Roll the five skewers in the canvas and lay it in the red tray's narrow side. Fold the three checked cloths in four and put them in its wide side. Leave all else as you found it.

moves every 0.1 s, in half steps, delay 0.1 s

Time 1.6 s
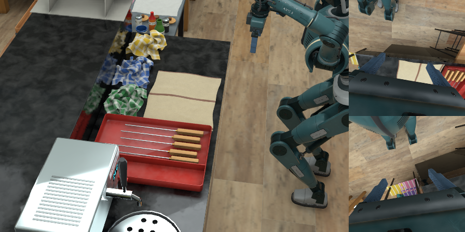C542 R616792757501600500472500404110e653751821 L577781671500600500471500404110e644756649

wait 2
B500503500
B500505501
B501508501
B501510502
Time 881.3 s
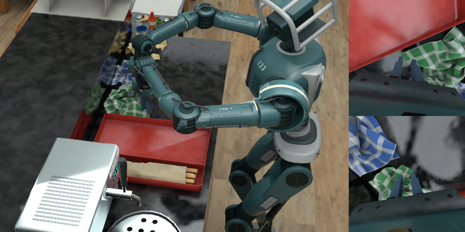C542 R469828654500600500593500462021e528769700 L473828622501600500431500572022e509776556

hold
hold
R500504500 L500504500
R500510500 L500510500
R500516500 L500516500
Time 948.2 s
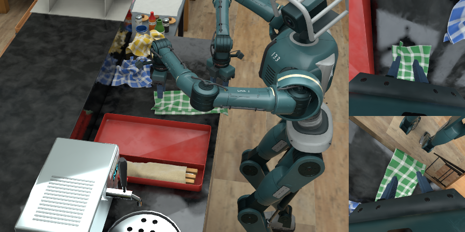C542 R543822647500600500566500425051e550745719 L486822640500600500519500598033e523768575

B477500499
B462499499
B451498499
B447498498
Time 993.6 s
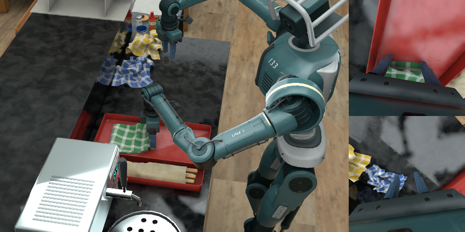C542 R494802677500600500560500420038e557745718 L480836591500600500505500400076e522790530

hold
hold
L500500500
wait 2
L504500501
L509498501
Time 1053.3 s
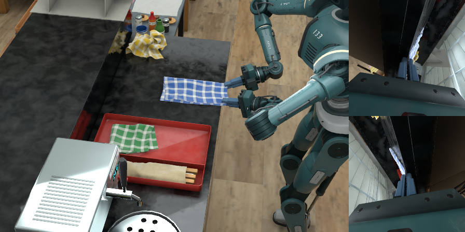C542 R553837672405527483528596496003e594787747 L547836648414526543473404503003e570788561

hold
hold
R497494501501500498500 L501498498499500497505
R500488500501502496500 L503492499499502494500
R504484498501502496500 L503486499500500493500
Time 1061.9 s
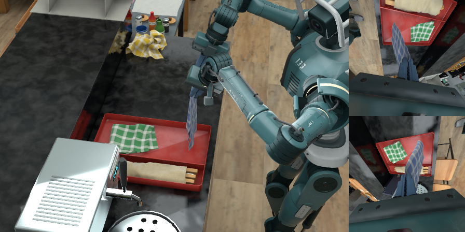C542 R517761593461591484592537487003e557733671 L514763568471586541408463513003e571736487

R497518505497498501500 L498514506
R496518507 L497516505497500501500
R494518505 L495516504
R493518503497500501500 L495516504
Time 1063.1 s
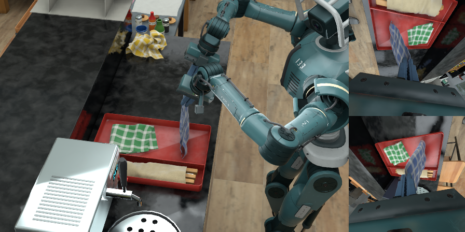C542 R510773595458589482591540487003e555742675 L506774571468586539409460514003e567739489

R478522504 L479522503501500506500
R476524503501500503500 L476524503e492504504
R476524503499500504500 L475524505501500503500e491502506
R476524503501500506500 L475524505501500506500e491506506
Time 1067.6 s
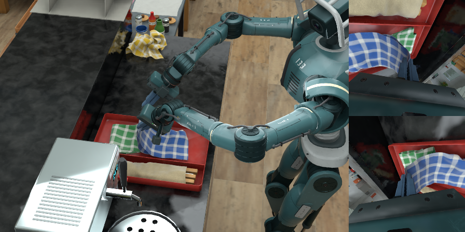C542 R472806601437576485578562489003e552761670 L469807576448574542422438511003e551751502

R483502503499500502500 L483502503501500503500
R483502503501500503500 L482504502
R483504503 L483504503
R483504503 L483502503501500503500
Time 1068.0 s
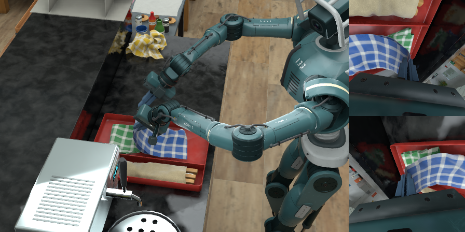C542 R469806601436576484577563489003e552762668 L466808577447573542423437511003e549752504

R483502503501500503500 L483502503
R484502502 L484502502
R487502501 L487502501501500503500
R492502502499500502500 L492502502
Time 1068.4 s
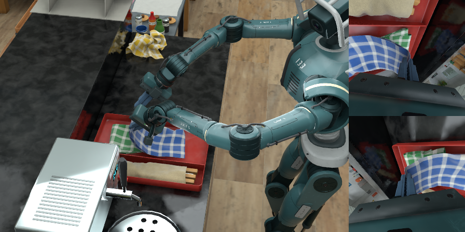C542 R465807602435575485576564489003e552763666 L462808577446573542424436511003e548753506

R494500501 L494500501
hold
R500500500 L500500500
hold
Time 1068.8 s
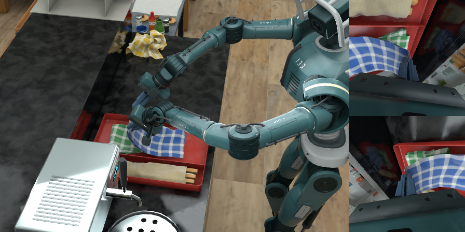C542 R464807602435574485576564489003e552763665 L460809577445572543424436511003e547754507

L500500500
hold
R503500499 L502500501
R507502500501502498500 L507502500498498499500
R513502499504502498500 L514502497497496498500
R517502497 L519504496
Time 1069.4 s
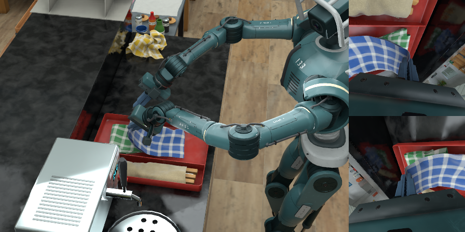C542 R465808602435575485576564489003e552763665 L461809577445572542424436511003e548753507

R521504497502500497500e500492510 L525506495497498498500e507488490
R524506497e499490509 L528506495497496498500e506488492
R527504496502502497500 L528504495497496498500e507492490
R527506496 L529506496497498498500e507496490
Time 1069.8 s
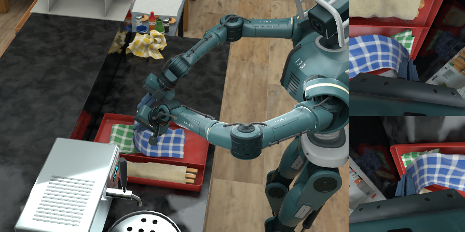C542 R469808601436576487577563490003e552762667 L466810577445574539423437510003e549751505

R527506496502500497500 L529506496497498498500e507494490
R528506497 L529506496e508496488
R529506496501498498500 L531504497499498497500
R531506497 L531506497
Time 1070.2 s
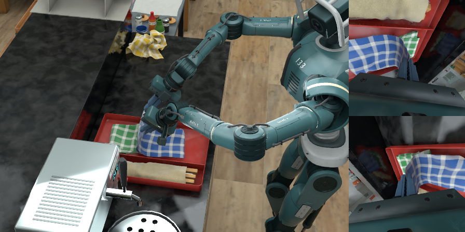C542 R475809601438577488578562490003e552761669 L473811576445575536422438510003e551750502

R533504498501498498500 L531506497501496498500
R533506498499498497500 L533506498
R531506497498498499500 L534506496498498499500
R528508497500498500500 L531508497498498499500
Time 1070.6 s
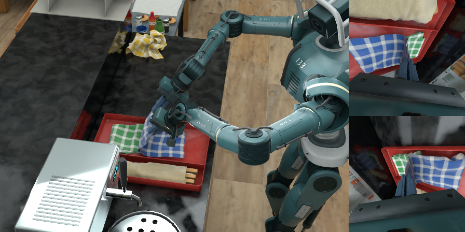C542 R482810600439578487579561492003e553761673 L480812575445576535421439508003e554750498

R526508498501498498500 L526508498
R524510497 L523510499501498498500
R523512499 L523512499
R520514499500498500500 L520514499
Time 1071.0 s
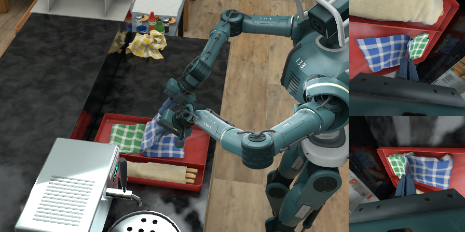C542 R488812600439578487579560493003e553762675 L485813575445576534421440508003e556751496

R518516498 L520514499
R518518498500498500500 L518516498500498500500
R517520500 L517518500e502502497
R517520500 L514518500
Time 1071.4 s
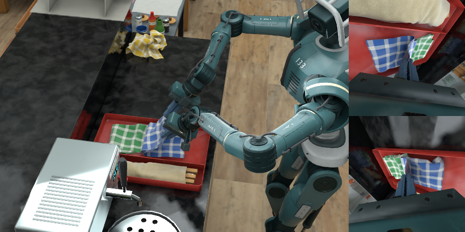C542 R493816600439578486579560494003e554764677 L490817575445576534420440506003e557753494

R516520498500498500500 L514518500
R513520499 L516520498500498500500
R513522499 L513520499
R514524500500498500500 L513520499
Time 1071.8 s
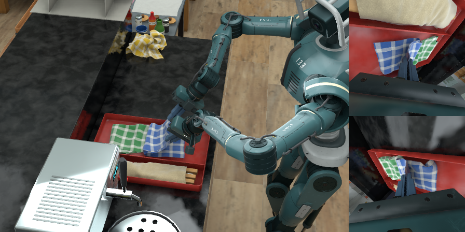C542 R496820600439578485579560494003e554766678 L493821575445576533420440506003e558755494

R513524499 L510520500500498500500
R510522500 L510520500
R508520498500498500500 L507518500
R506518499 L504516501
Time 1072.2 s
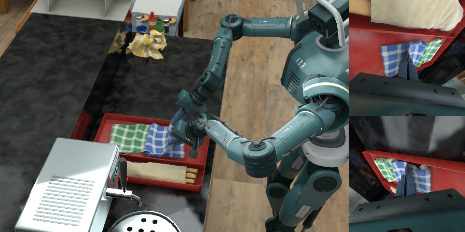C542 R499825599440578485579560495003e555769679 L496825575444576533420440505003e558757494

R503516499 L503514499
R503514499 L503514499
R503512499 L503514499
R503510499 L502510501
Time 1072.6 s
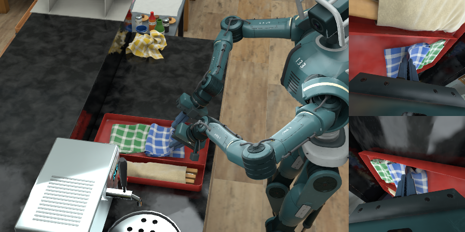C542 R500829599440578484580560496003e555771679 L497829574444576533420440505003e558759494

R500508500 L500506500
hold
hold
R503500499 L506500499
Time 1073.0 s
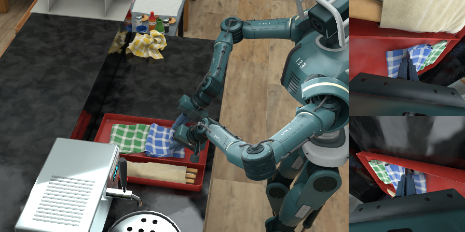C542 R500831599440578484580560496003e555772679 L497830575444576533420440505003e557760494

R506500499 L508500498500498500500
R508500498 L511502498
R511500498500498500500 L514502497
R511502498 L514500497
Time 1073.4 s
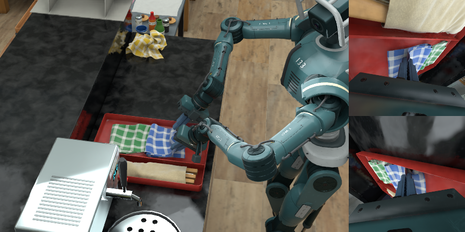C542 R501831599440578484580560496003e555772679 L498831574444576532420440504003e558760493

R511502498e499496502 L512500496500498500500
R508500498e497490501 L511502498e504496498
R507498497500498500500e499494502 L508500498
Re500500500
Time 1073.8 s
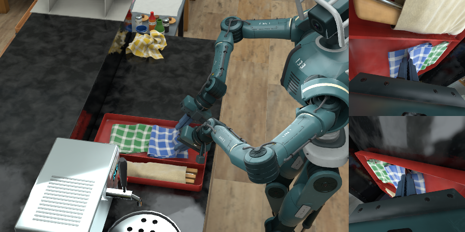C542 R503831599440578484579561496003e555772679 L501831574444576532420440503003e559761492

L503500499
hold
hold
hold
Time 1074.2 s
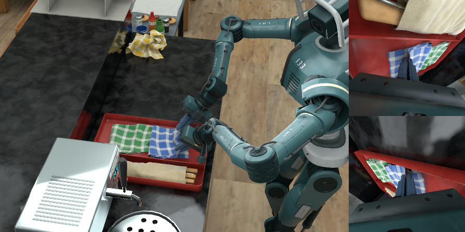C542 R504831599440578483580560497003e555771679 L502831574444576532420440503003e559760492

R499492502 L497492501
R496484502 L493484500
R493474500 L492478502
R492468502 L489474502
R490466500 L487468501
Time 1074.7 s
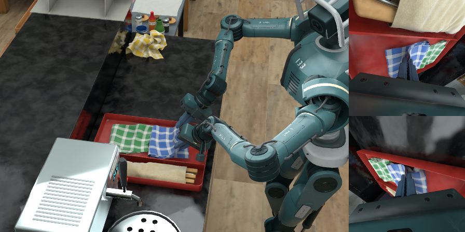C542 R503827599440578483580561497003e555770680 L501828574444576532420440503003e559759492

R489464502 L487466501
R489464502 L486468503
R488468504 L486470503
R483468503 L483472503
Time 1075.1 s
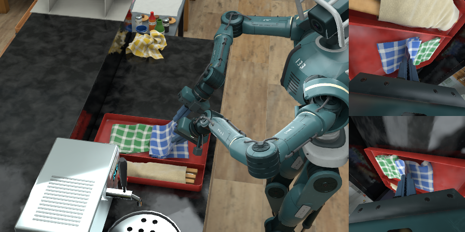C542 R501820599440578483580560497003e554766680 L498821574444576532420440503003e559755492

R482468502 L482474502
R482468502 L479472503
R481470504 L479472503
R478472504 L478474504
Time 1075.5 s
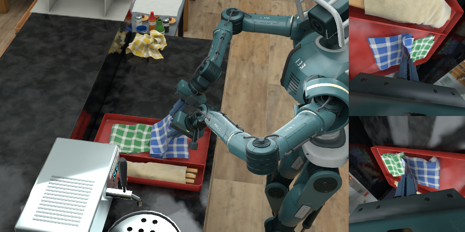C542 R497813600440578483580560497003e554762680 L494814575444576532420440503003e559753493

R479474503 L479478503
R483478503 L483480503
R486482503 L487484501500498500500
R492490502 L493492500
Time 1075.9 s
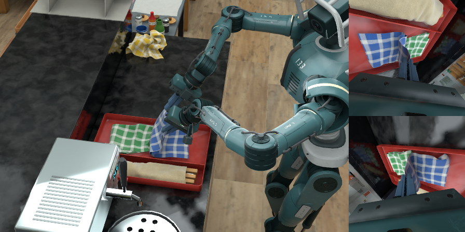C542 R493807600440578483580560497003e554760679 L490809575444576532420440503003e557750495

hold
R500500500
L500500500
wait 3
R503498499 L503496499
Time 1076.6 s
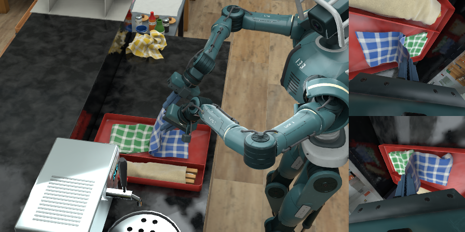C542 R492806600440578483580560497003e554759679 L489808575444576532420440503003e557750495

R506496499 L506490499
R507492500 L508482498
R508492498 L508480498
R510494500e500490500 L508484498
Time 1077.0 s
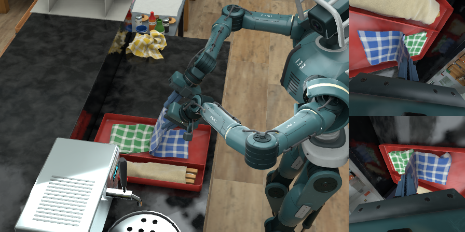C542 R493805600440578483580560497003e554759679 L490806575444576532420440503003e558749494

R511498498e500490500 L511490498
R511502498 L514498497
R514506497 L516504498
R517512497 L518512498
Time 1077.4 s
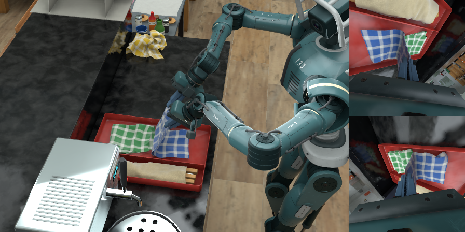C542 R495804600440578483580561497003e554757680 L493804575444576532420440503003e559748493

R518514498 L521518497e506498495
R518516498 L522520496e506502495
R518518498 L519518496
R517516497 L517516497
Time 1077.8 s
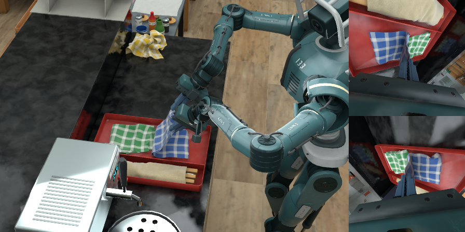C542 R499808599440578483579561497003e554759681 L497808574444576531420440503003e561749492

R511512498 L513512499
R506506499 L506506499
R503502499
hold
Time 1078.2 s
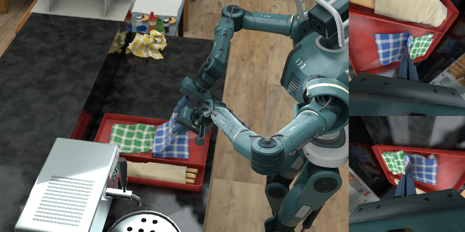C542 R501810599440578483580561497003e554760681 L499810574444576531420440503003e562750491

L500500500
hold
R500502500 L503502499
R503506499 L506508499
R508512498 L508512498
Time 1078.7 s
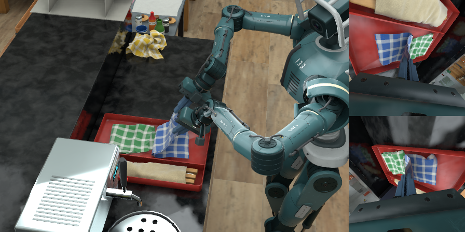C542 R502810599440578483580560497003e554760681 L500810574444576532420440503003e562751490

R513518499 L511518498
R514522497 L514522497
R514524497 L514524497
R514526497 L514524497
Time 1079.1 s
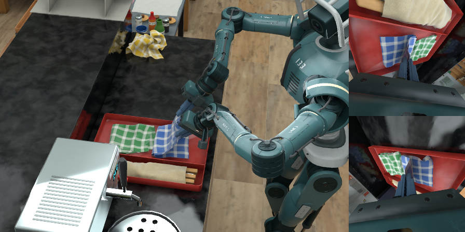C542 R504814598440578483580560497003e554762681 L502814573444576531420440503003e562752490

R514526497 L513526499
R513526499 L510526500
R510526500 L508526498
R506528499 L506526499
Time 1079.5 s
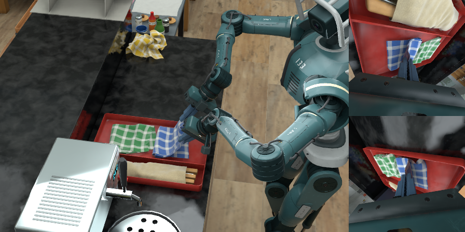C542 R507819598440578483580561497003e555766681 L505819573444576531420440503003e562755489

R507530497 L504530498
R506530499 L503530499
R506528499e501510498 L504528501
R506528499e501510496 L504526501
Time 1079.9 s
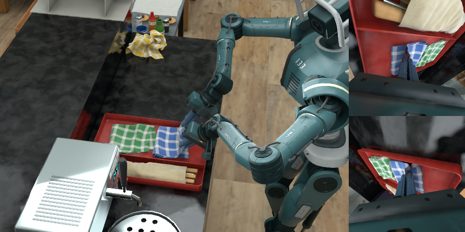C542 R509826598440578483580560497003e555769680 L506826573444576531420440503003e562758490

R506522499e501510498 L503522499
R504516501 L501518498
R502508501
hold
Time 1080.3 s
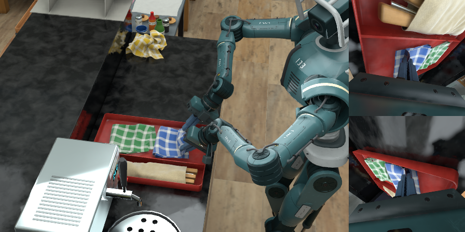C542 R510831598440578483580561497003e555771680 L506831573443576531420440503003e561761490

hold
R503500499 L504502501
R507500497 L506502499
R508502498 L507502497
R508502498500500500510 L507502497500500500510
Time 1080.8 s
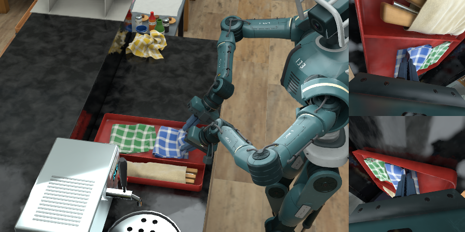C542 R510831598440578483580561497003e555772680 L507831573443576531420440503003e562761490

R504500501500500500505 L503500499500500500505
R500498500500500500503 L497498501500500500505
R496498499 L494496501
R493496500500500500506 L494496501500500500505
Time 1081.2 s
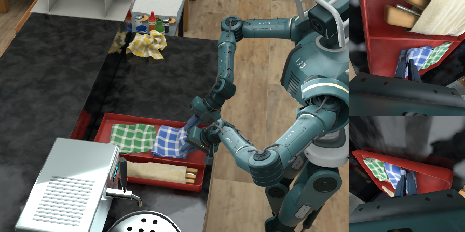C542 R511831598440578483579561497010e555772680 L508831573444576531420440503011e562761490

L494496501
R497494501 L497496501
R503492502 L502492497
R509486504 L510486492
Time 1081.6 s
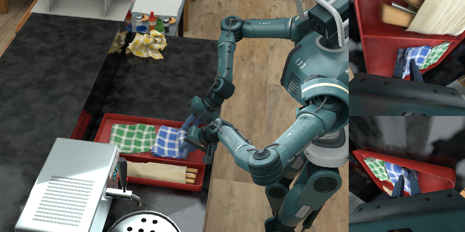C542 R510830598440578483580561497016e555771680 L507830573444576531420440503016e562761490

R517480504 L517480490
R521476505500500500503 L520476489500500500503
R523472506 L520474489
R519470504 L518470491e519482486
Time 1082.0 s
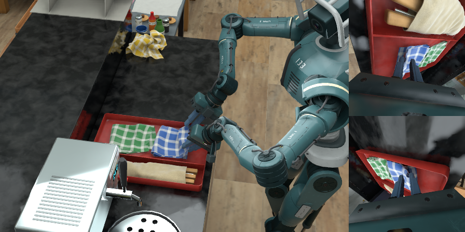C542 R513826599440578483579561497017e555769682 L510826571444576531420440503018e565759487

R513464502 L513464495
R510456500 L511458498
R511452498 L508452498
R508448498 L508448498
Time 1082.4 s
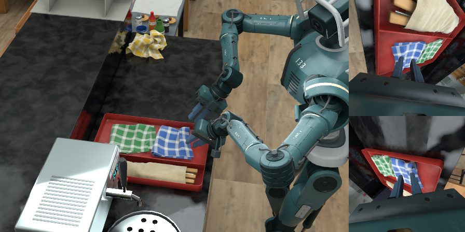C542 R517818599440578483580561497019e555765683 L513818570444576531420440503019e569756484

R506454499e497466501 L506454499
R506464499e498472499 L504464501
R504480498 L503480499
hold
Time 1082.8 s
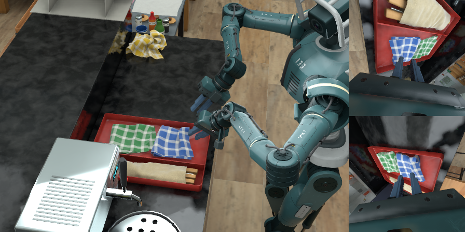C542 R518808599440578483579561497019e555759683 L515808569444576531420440503019e571753483

hold
hold
hold
B501497500
B503493500
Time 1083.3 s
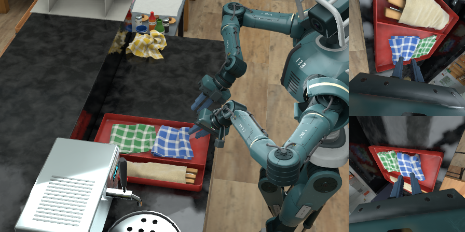C542 R519807599440578483580561497019e555758683 L515807569444576531420440503019e571752483

R499500502 L499500502 B505488500
B507483500
B508478500
B510474499
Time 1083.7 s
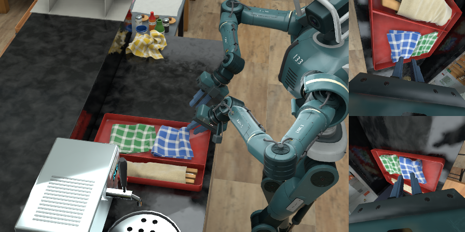C542 R517807605440578483580561497019e554758688 L513807575444576532420440503019e570752488

B511471499
B512469500
B513467500
B514465500
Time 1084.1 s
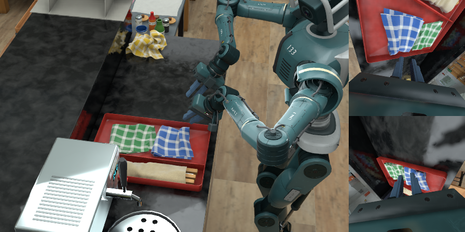C542 R514807619440578483580561497019e551758702 L510807589444576532420440503019e567752501

B515464500
B515464499
B514464499
B513466500
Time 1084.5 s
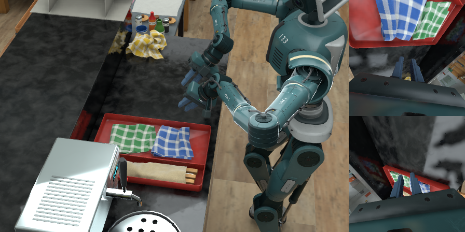C542 R510807636440578483580561497019e547758718 L505807606444576532420440503019e563752518

B512468500
B512471500
B510474500
B509478500
